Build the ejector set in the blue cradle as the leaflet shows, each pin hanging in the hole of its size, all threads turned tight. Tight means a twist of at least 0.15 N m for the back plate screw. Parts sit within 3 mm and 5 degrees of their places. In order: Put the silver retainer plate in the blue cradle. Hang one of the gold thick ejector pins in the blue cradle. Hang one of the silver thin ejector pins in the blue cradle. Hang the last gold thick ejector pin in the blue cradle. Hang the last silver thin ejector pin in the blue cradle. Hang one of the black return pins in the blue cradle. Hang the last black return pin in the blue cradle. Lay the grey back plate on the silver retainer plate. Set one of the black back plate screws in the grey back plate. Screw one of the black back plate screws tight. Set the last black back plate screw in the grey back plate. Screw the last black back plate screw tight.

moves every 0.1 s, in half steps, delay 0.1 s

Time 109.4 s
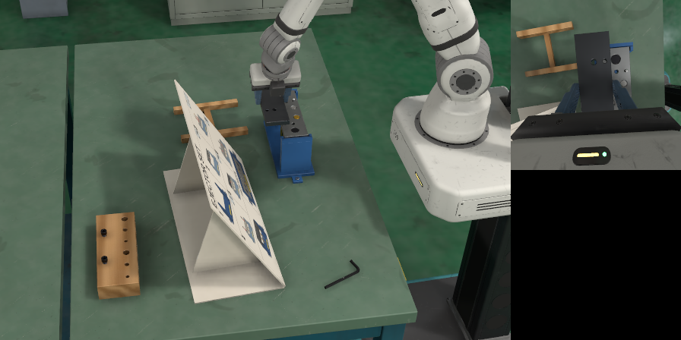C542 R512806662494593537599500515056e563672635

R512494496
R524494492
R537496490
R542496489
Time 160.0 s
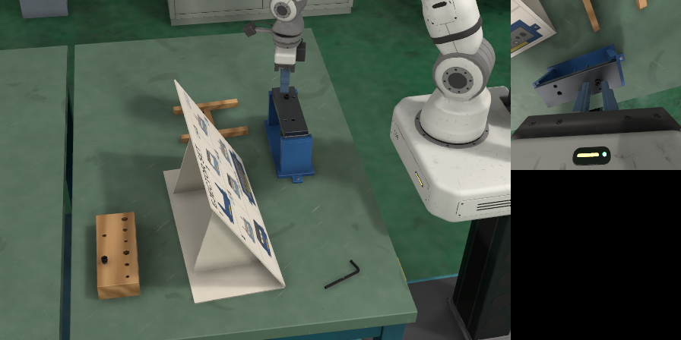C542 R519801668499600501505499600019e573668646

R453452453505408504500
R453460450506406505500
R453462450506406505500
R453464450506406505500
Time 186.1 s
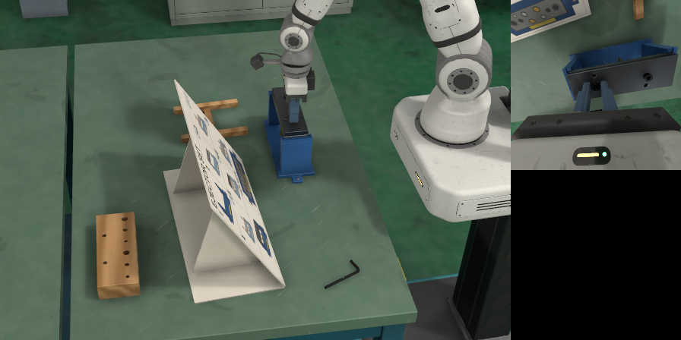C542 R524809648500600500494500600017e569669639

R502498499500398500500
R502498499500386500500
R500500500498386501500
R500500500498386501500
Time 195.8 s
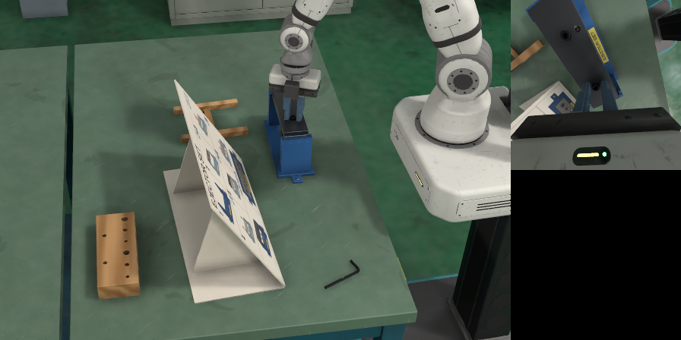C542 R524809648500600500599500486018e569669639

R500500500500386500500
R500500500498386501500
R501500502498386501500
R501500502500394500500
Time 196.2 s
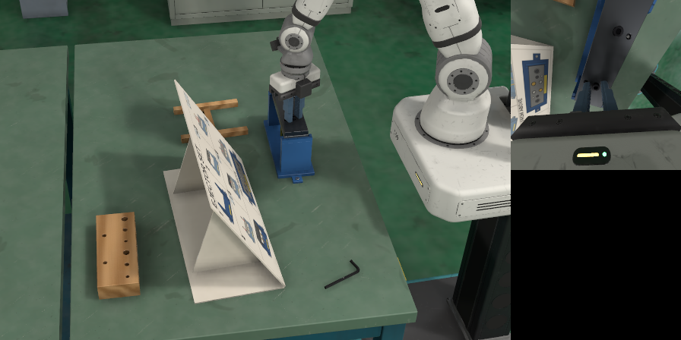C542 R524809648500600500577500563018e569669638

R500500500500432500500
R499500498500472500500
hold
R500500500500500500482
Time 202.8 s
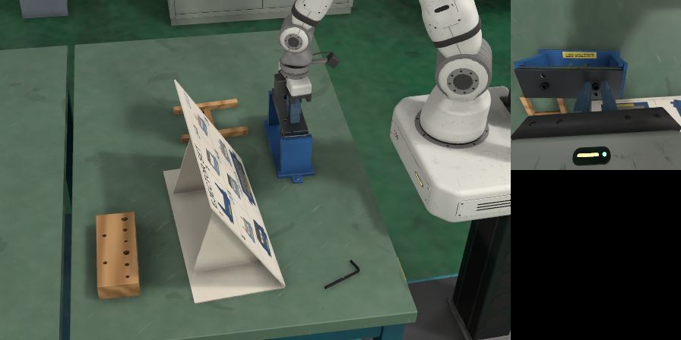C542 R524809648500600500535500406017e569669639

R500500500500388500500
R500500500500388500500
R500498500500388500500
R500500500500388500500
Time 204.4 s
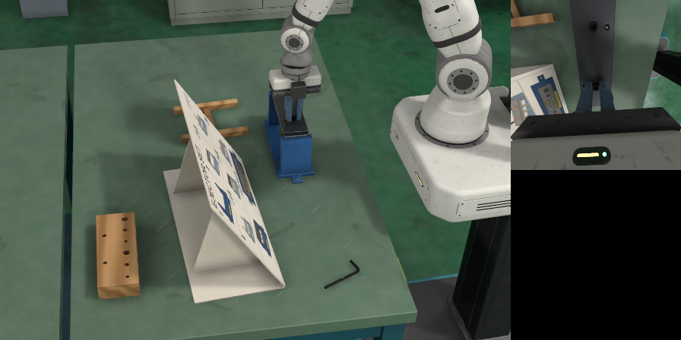C542 R524809648500600500598500519012e569669638

R500500500500600500500
R500500500500612500500
R500500500500612500500
R500500500500612500500
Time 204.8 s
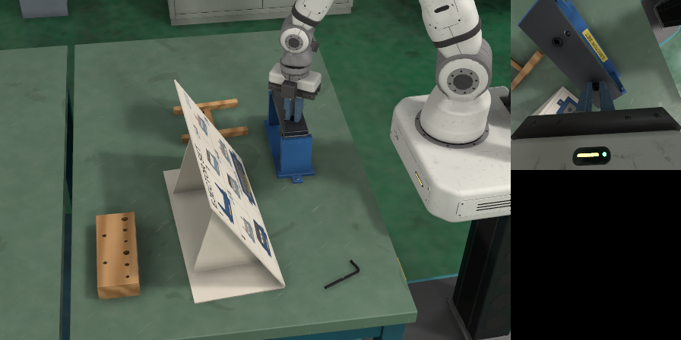C542 R524810648500600500587500451012e568669639

R500500500500612500500
R500498500500612500500
R501498502500612500500
R501498502501614502500
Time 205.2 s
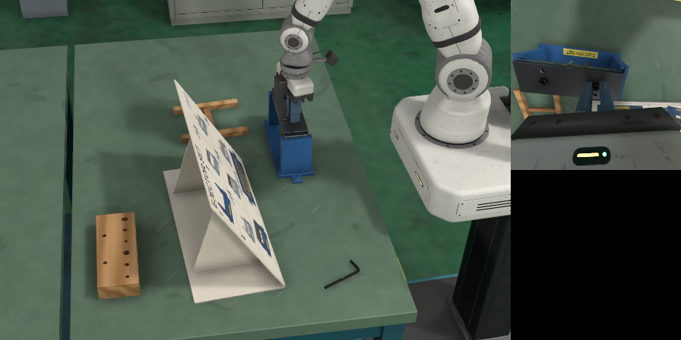C542 R524810648500600500525500403012e568669639

R501498502502614499500
R501498502502612499500
R501498502502612499500
R500498500501612502500
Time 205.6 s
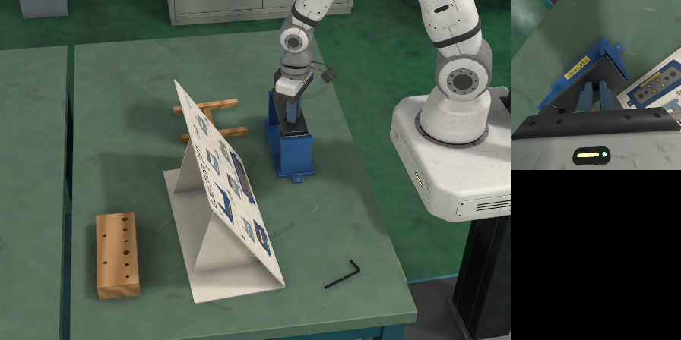C542 R524810648500600500447500415012e568669639

R500498500500612500500
R500498500500612500500
R500498500500614500500
R500498500502614499500
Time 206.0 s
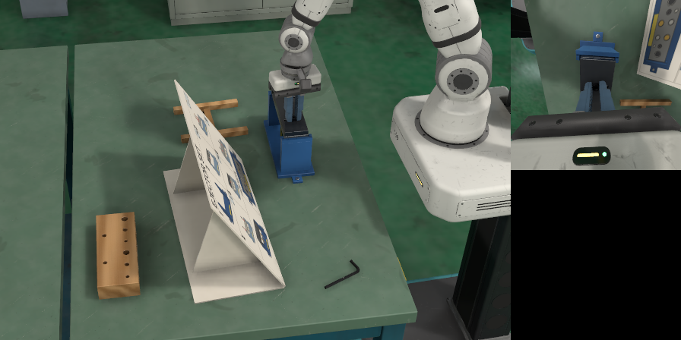C542 R524810648500600500402500480012e568669639

R500498500502612499500
R500500500501612502500
R500500500501614502500
R501500502500614500500
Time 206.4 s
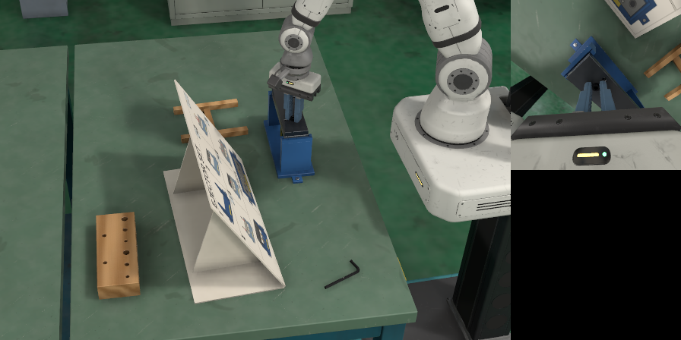C542 R524810648500600500418500557013e568669639

R500500500500614500500
R500500500500614500500
R500500500500590500500
R500500500500546500500
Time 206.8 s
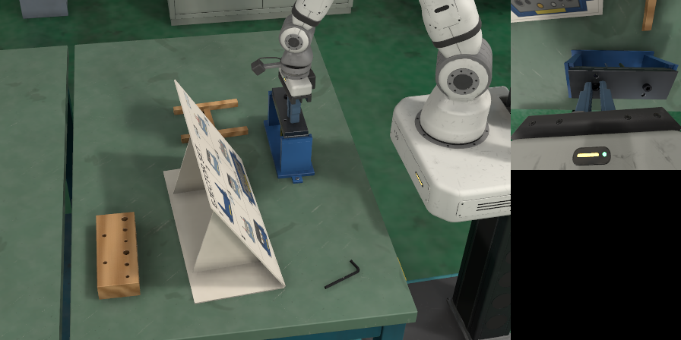C542 R524810648500600499484500599013e568669639

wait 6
R500502500
hold
hold
R500502500502500499510
R500502500502500499507
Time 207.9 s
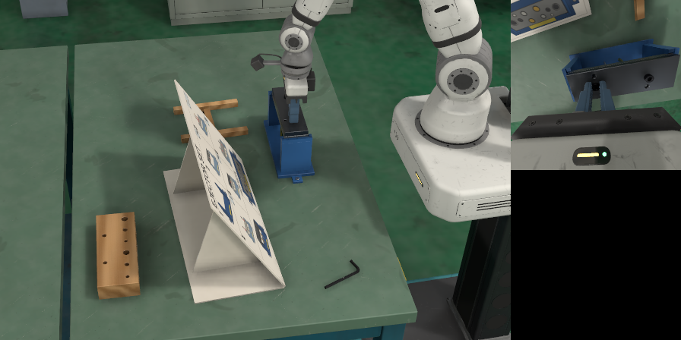C542 R524810648500600500495500600012e568669639

hold
hold
hold
hold
hold
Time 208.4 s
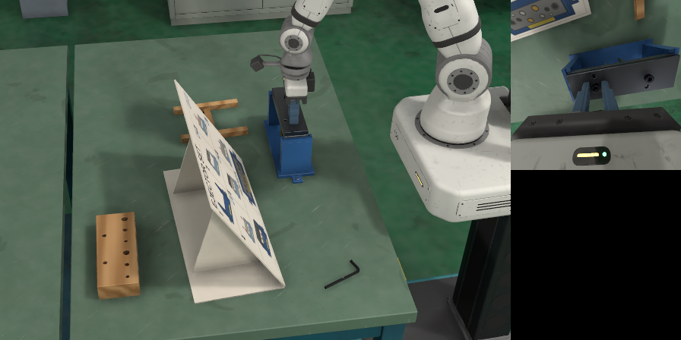C542 R524810648500600500495500600019e568669639

hold
R500490500500500500540
R500478500500500500540
R498458501500500503540
R494440502502500506540
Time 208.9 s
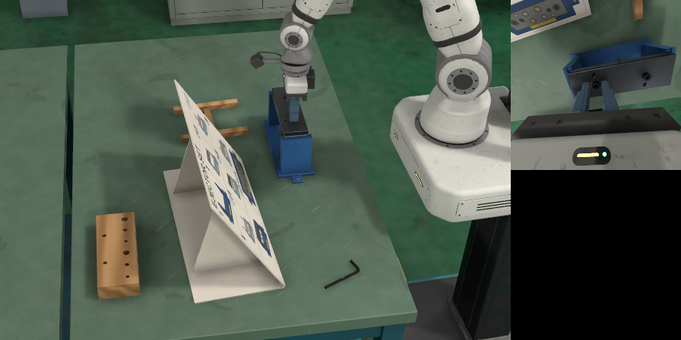C542 R524807648500600500495500600024e570668638

R482422503502500513500
R469412505504500522500
R460408510506500528500
R458408511508500531500
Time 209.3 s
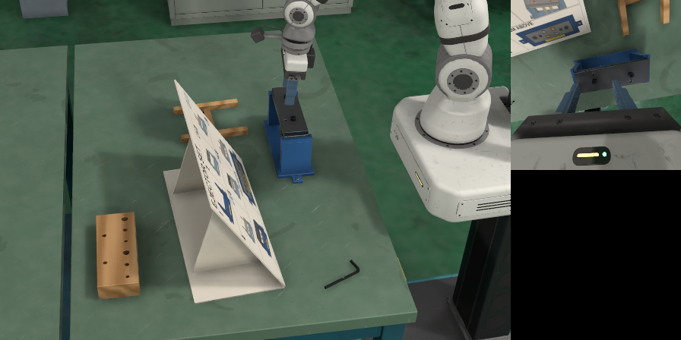C542 R520790649488599502495497600060e584662635

R462418508507500530500
R468434506505500524500
R476454505502500516500
R485472503503500510500
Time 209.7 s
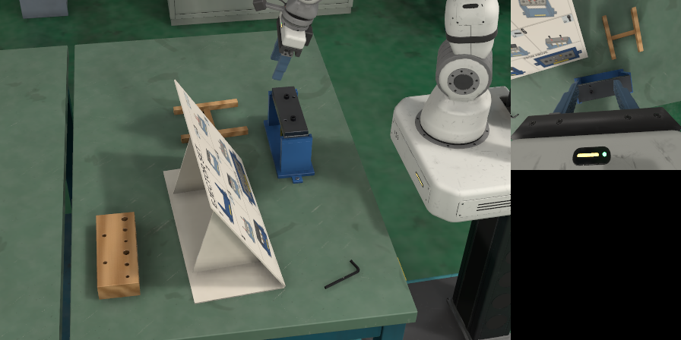C542 R512774650470595507496492600060e599659632

R494486502
hold
hold
hold
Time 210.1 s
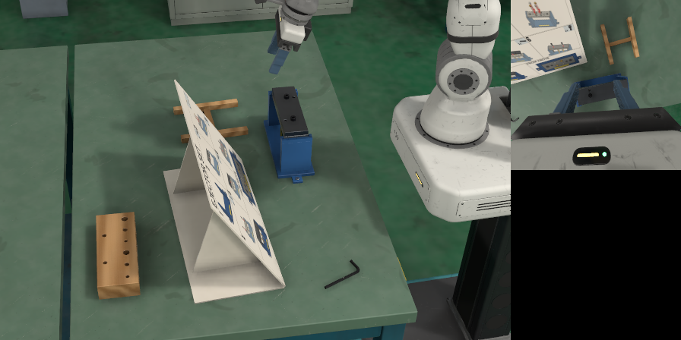C542 R511772651467594508496491600060e602658631

hold
hold
hold
hold
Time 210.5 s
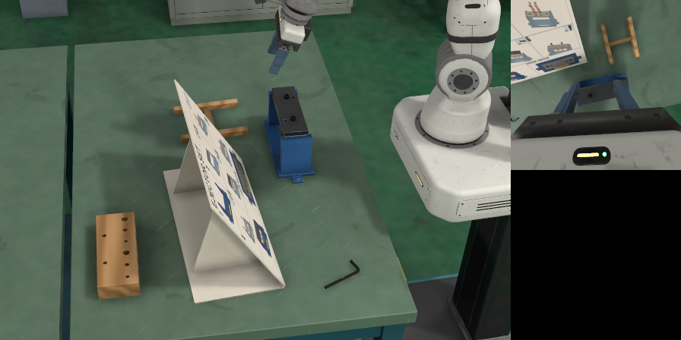C542 R511772651467594508496491600060e602658631

hold
hold
hold
hold
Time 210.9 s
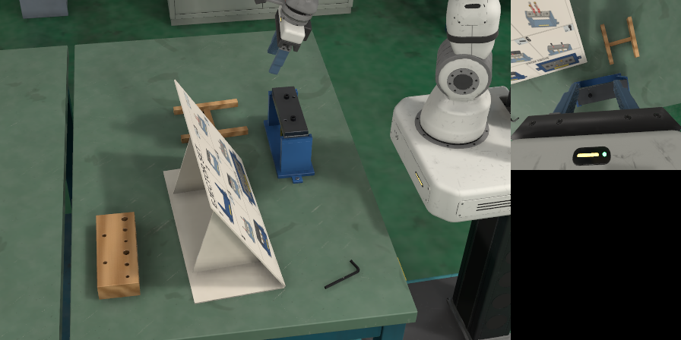C542 R511772651467594507496491600060e602658631

done
